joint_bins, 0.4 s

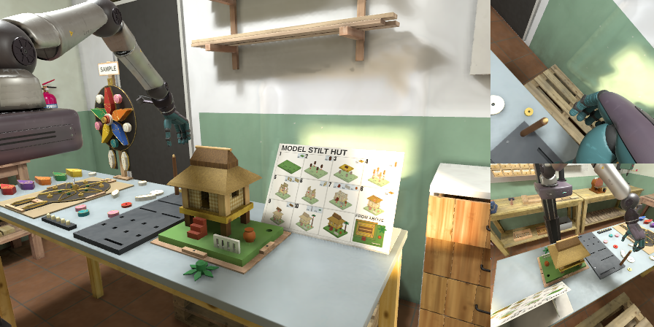R joints -21 71 1 52 -16 24 21, 741 255 233, -5 -3 -100, 98 20 -6, 70, tips 15 4 124, 21 90 126, 4 89 126, -13 90 122, -27 88 110. Torso joints 966. Base. Camera -244 -718 455, 82 53 -23, 54 -84 -4

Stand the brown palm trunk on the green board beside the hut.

124 151 130 94 129 140 125 187 128 128 128 128 128 128 128 128 128 128 128 128 128 128 128 128 128 128 128
